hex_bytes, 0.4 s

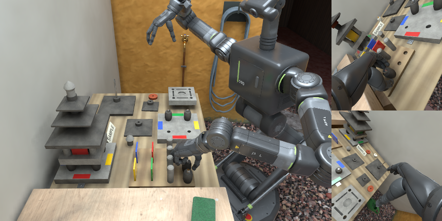R -15 378 1135, 1 100 0, -95 1 -31, 96, tips 15 -12 123, 21 106 124, 4 106 125, -13 107 122, -28 104 102. L 76 657 622, -1 100 0, 87 1 -49, 44, tips 15 -17 124, 24 -76 125, 6 -76 125, -10 -40 66, -22 -39 59. Base. Camera 700, 0 56 83, 100 0 0

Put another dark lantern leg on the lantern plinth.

800800800800800800000800800800800800800800800800800800800800800800801802828800800800B5B7FF77080080088E80080D881800800800800800800800800800800
